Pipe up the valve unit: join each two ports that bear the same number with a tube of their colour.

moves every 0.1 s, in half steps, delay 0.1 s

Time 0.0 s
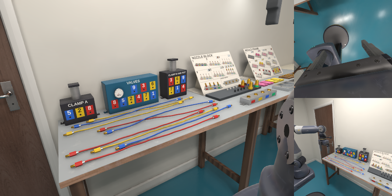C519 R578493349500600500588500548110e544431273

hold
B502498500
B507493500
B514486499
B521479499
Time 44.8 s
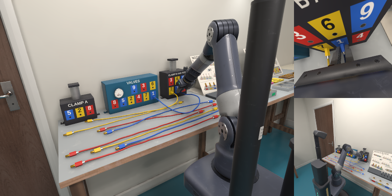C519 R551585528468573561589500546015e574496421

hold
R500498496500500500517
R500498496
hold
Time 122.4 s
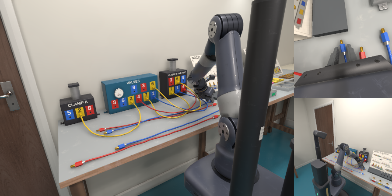C519 R596594495554576535556499417022e572492412

hold
hold
R502496499
R510478492
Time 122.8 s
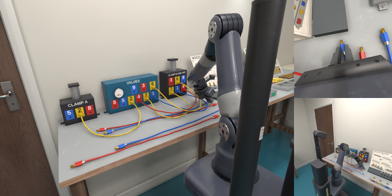C519 R596594495554576535556499417015e572492412

R523454483
R542432465
R561418450
R571414442
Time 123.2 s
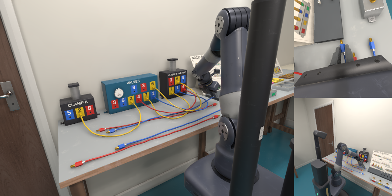C519 R605580488553577536556500417015e576488397

R573416441
R571416442502500499500
R569414443502496499500
R567412444499488498500
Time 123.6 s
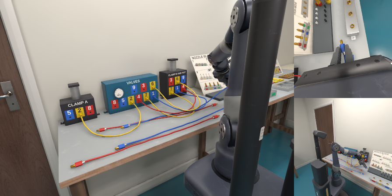C519 R620561475553576537557501418015e576486376

R563410444499482498500
R558406447499478498500
R554404449499474498500
R552398453499470498500
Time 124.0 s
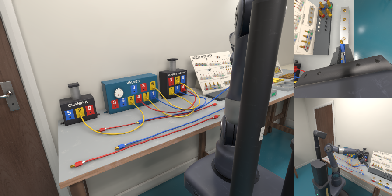C519 R632544464547576544568500427015e570487364

R544396460499468498500
R530388472499466498500
R509392491499464498500
R468424529499460498500
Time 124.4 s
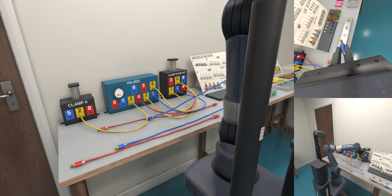C519 R639517456533576556586500449015e562488364

R430466567500458500500
R409506583500458500500
R405530585500458500500
R406548582501458502500
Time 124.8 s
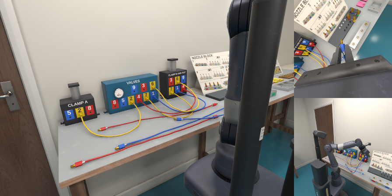C519 R624514470517576562597499474015e566487365

R409558578499458503500
R409566576500458500500
R413570569500460500500
R415576566501464502500
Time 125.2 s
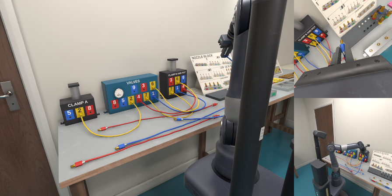C519 R605526487497576564600499506015e573486370

R417580565501464502500
R419582561500466500500
R423584559500470500500
R425586562500474500500
